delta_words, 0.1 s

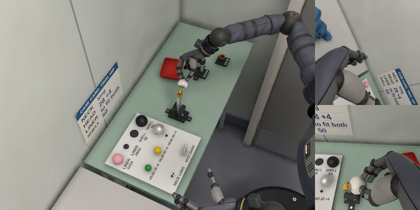R 77 1038 910, -20 84 -51, -73 22 65, 13, tips 16 34 123, 23 62 124, 6 62 124, -10 40 66, -22 39 59. L 69 889 384, -52 14 84, 80 -26 54, 96, tips 15 12 123, 21 -106 124, 4 -106 125, -13 -107 122, -28 -104 102. Camera 2058, -3 80 60, 100 3 0

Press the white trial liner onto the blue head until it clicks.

R left 1 down 2 near 2 close 6t500505499i500497499m500497500r500500498l500500499 L right 0
